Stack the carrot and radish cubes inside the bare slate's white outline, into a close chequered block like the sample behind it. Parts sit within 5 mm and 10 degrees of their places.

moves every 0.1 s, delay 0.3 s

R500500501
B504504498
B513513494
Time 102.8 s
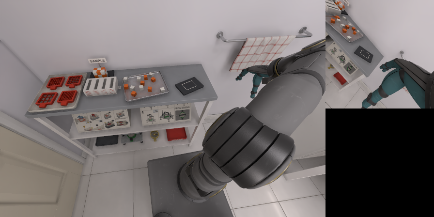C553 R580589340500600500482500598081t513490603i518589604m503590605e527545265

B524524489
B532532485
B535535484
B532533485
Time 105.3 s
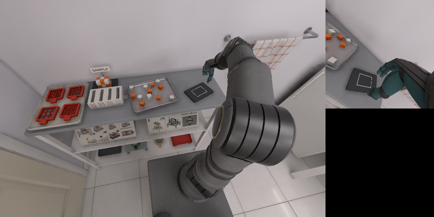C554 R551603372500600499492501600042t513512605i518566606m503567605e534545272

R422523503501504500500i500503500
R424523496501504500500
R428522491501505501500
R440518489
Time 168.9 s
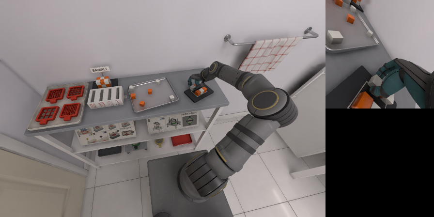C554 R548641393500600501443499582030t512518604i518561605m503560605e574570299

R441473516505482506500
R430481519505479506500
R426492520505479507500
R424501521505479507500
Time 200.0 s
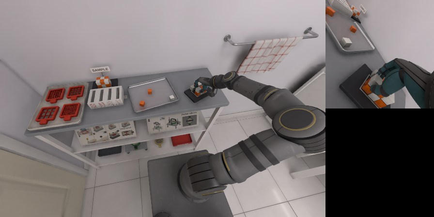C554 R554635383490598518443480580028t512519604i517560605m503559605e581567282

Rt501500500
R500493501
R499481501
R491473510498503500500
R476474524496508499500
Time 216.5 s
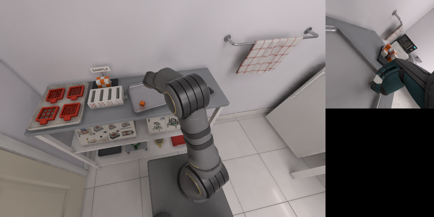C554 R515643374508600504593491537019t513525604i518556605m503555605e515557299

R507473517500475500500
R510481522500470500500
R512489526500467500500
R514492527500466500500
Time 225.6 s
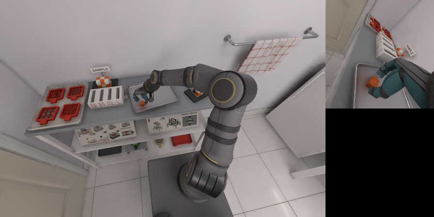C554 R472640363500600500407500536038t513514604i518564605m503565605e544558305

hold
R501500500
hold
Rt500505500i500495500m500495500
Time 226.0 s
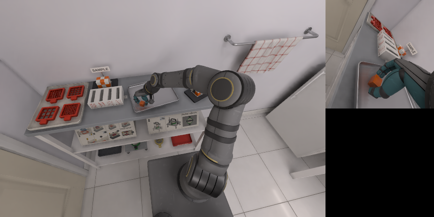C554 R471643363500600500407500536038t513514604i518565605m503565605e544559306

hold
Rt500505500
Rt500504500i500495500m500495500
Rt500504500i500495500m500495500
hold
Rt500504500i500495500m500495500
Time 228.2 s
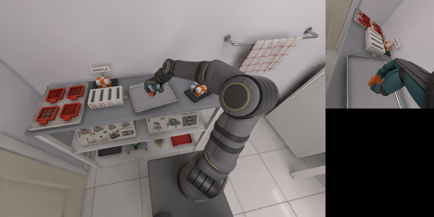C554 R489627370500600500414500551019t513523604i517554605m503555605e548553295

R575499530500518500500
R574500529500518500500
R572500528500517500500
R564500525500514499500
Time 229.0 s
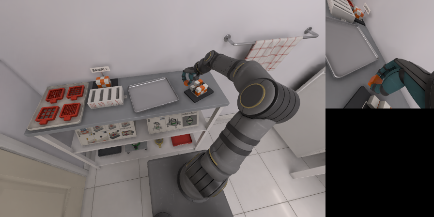C554 R538626389499600500441500581019t513523604i517554605m503555605e560557295

hold
R500500500
hold
hold
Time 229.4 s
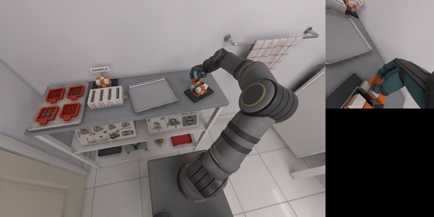C554 R548626393500600500445500584019t513523604i517554605m503555605e562559297

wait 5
R499506500500499500500t500513496i500491497
R499512500500498501500
R499517500
R500517501
R501515501499499500500
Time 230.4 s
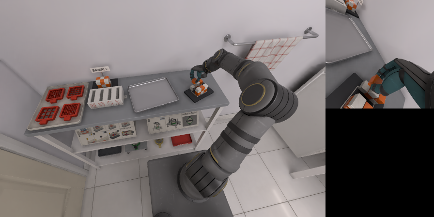C554 R548627393500600500445500583019t513523604i517554605m503555605e562559297

R502513501
R502509502
R501507501
hold
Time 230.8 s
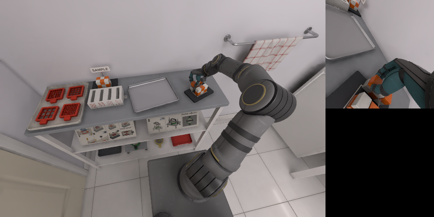C554 R548633393499600500443500582019t513522604i517554605m503555605e564561298

hold
hold
Rt501510498i500494498m500497499
Rt500503500i500498500m500499500
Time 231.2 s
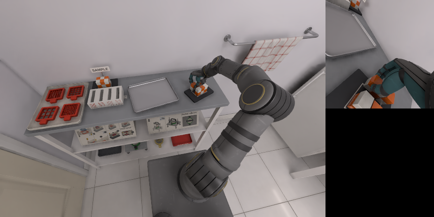C554 R548635393499600499443500582019t513522604i517554605m503554605e565563300

Rt500499500i500501500m500501500
Rt500499500i500501500
Rt500498500i500502500m500502500
Rt500498500i500502500m500503500
Rt500497500i500503500m500504500
Ri500504500
Rt500499500
Rm500501500
R500499501m500501500
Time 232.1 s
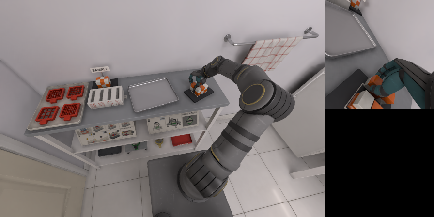C554 R548635393499600499443500582026t512519604i517557605m503558605e565563300

R500493501
R501487500
R502483497
R503484495
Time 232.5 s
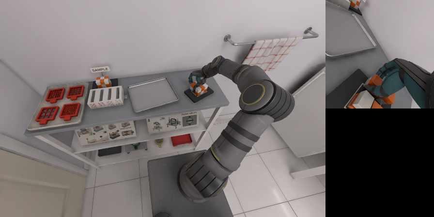C554 R548635393499600499443500582030t512518604i517560605m503560605e565563300

R503489495
hold
hold
hold
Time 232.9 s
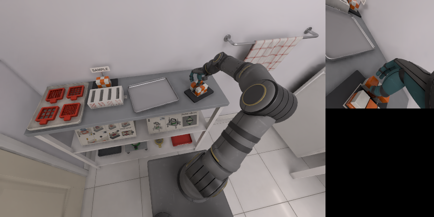C554 R549630392499600500443500582030t512518604i517560605m503561605e564561298

hold
R501500498t500495500i500506500m500505500
R502500495t500489500i500511500m500511500
R503499492t500484500i500516500m500516500
R504499491t500482500i500518500m500518500
R504499492t501481499i500518499m500519500
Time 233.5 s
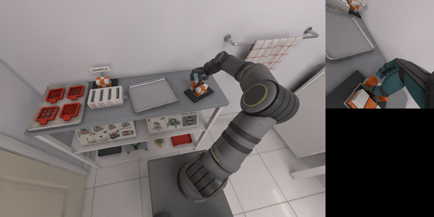C554 R549629392499600499443500582031t512517604i517561605m503561605e564560297

R503500493499500499500t501486499i500513499m500514500
R501504496495501494500
R498507500490503488500t500497499
R495509503486504484500
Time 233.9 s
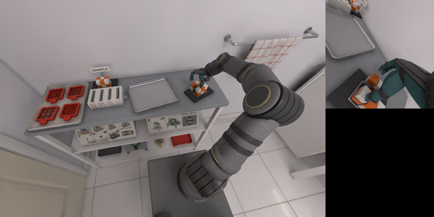C554 R550629389499600500443500582071t512498605i518582606m503581606e564559295

R495510504485504482500
R495510504484504481500
R495511504484504480500
R495511505484504480500
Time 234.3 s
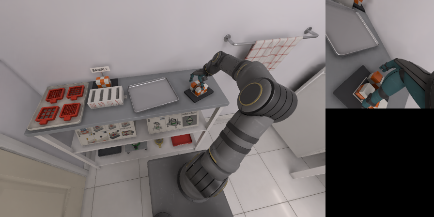C554 R550631388510599490446513583081t513490603i518587605m503589605e559558298

R495510504486503482500
R497507503490502487500
hold
hold
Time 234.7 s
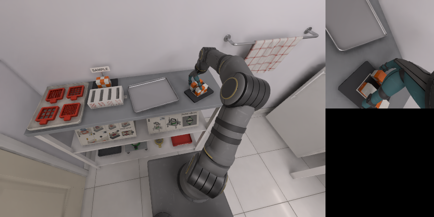C554 R549634388530591471455540580081t513490603i518587605m503589605e552562307

R500501500
hold
hold
hold
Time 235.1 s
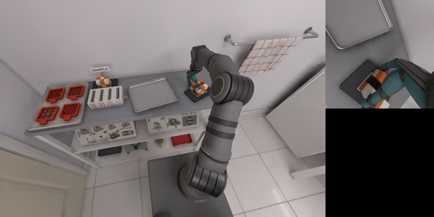C554 R549636389539584463462552577081t513490603i518587605m503589605e548565312

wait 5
R499499499499505500500
R498499498499509500500
R500499495499509500500
R502499493
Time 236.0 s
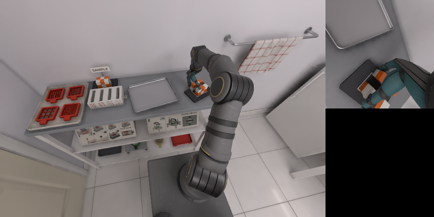C554 R549636389539584463462552577081t513490603i518587605m503589605e548565312

R504499491
R505500490
R505500490
R505500490
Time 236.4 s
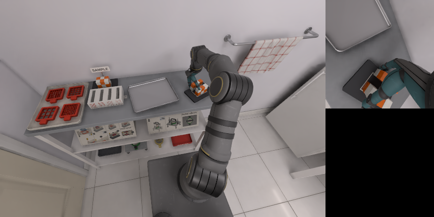C554 R549636387536584459469552579081t513490603i518587605m503590605e547564311

R505499491
R504499492
R503499494
R501500497
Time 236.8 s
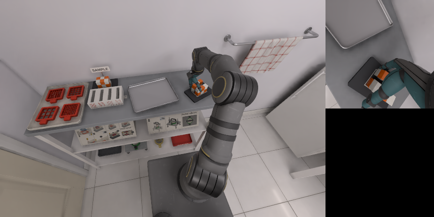C554 R550636384536584459469552579081t513490603i518587605m503590605e548562308

R496500506
R492500514
R488500520
R489500520
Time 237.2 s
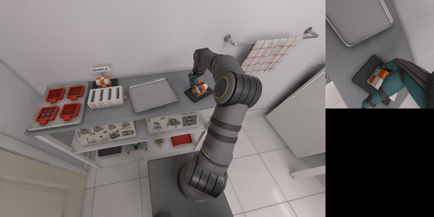C554 R551636382536584459469552579081t513490603i518587605m503590605e548560307

R498500518
R508500516
R516500512
R517500508
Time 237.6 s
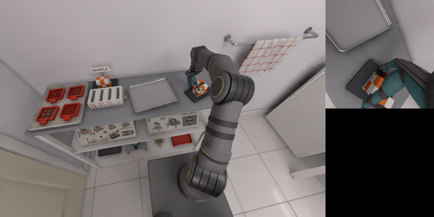C554 R548636387536584458469553579081t513490603i518587605m503590605e547564311

R514499502
R510500496
R507500491
R506500489
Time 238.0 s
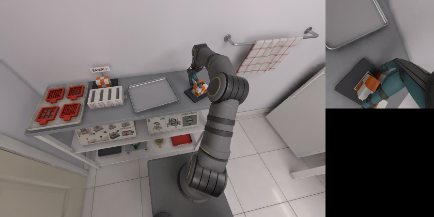C554 R551636391536584458469553579081t513490603i518587605m503590605e548568315

R506499489
R505499489
R505499490
R504500491
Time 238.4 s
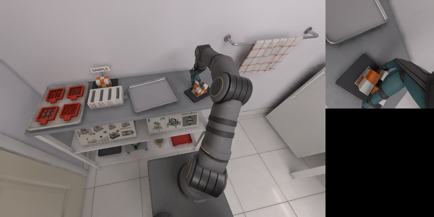C554 R554636389536584459469552579081t513490603i518587605m503590605e549566313

R504500493
R501500497
R496500505
R491500514
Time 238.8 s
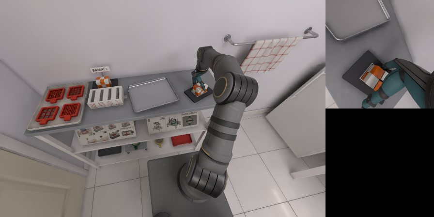C554 R556636386536584459469552579081t513490603i518587605m503590605e550564310

R488500519
R489499521
R498499519
R509500516
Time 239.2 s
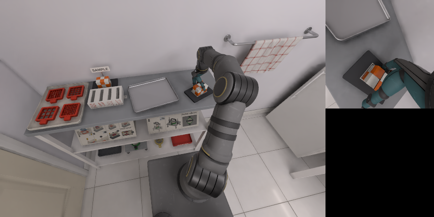C554 R555636387536584459469552579081t513490603i518587605m503590605e549564311

R516500512
R518500508
R514500502
R510500496e508498496
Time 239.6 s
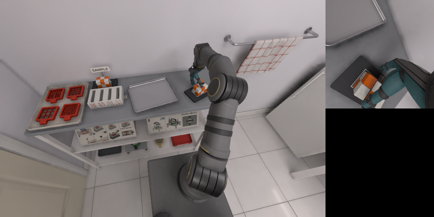C554 R554636393536584458469553579081t513490603i518587605m503590605e549570316

R507500491
R506499489
R505499489
R505499489
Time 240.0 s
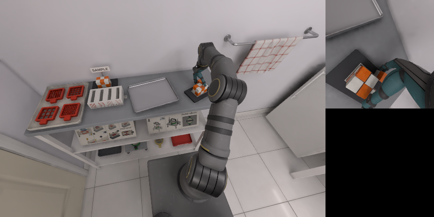C554 R559636395536584458469553579081t513490603i518587605m503590605e550572317

R504499490
R504500491
R503500493
R502500495
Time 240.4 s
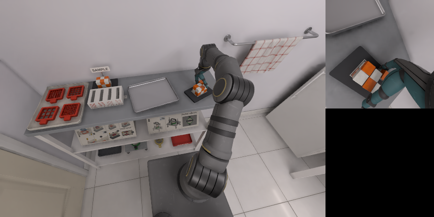C554 R561636391536584459469552579081t513490603i518587605m503590605e552569314

hold
hold
hold
hold
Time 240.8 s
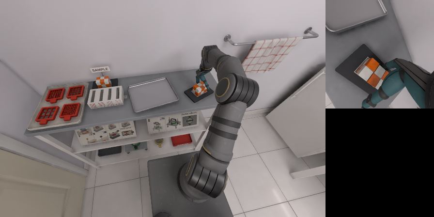C554 R562636388536584459469552579081t513490603i518587605m503590605e553567312

R497493505
R495485509
R495473509501499502500
R497463505503498504500
R502457501506497509500
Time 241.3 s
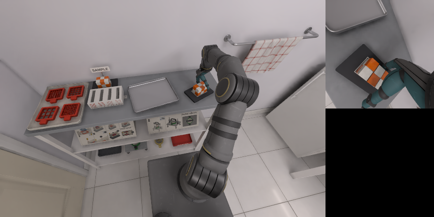C554 R561635389536584458469553579081t513490603i518587605m503590605e553567312

R506455500509495512500
R510456500510494515500
R513457501510494516500
R513462501509495515500
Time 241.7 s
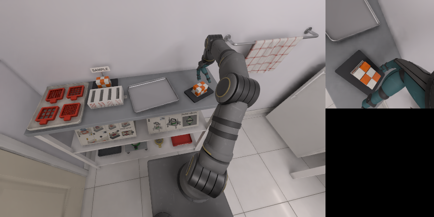C554 R560623391531587463464547581081t513490603i518587605m503590605e552566311

R511469501508495512500
R507481501505497508500
hold
R502497500
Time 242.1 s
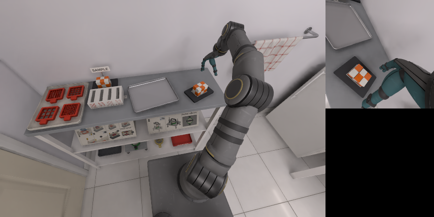C554 R564609391517595475452530582081t513490603i518587605m503590605e557564307

R500499500500500500500
R500499500
hold
hold
